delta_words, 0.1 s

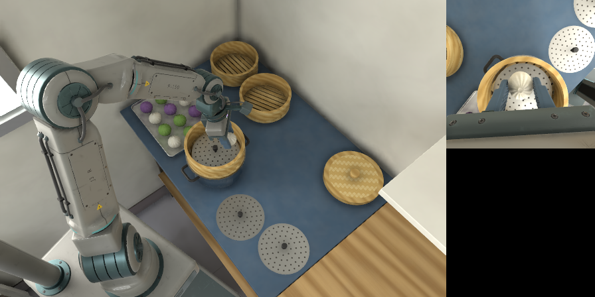R -32 861 545, 21 98 -3, -14 0 -99, 40. Camera 1042, -5 86 51, 100 5 0

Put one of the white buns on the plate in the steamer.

R right 1 down 9 away 1 close 1
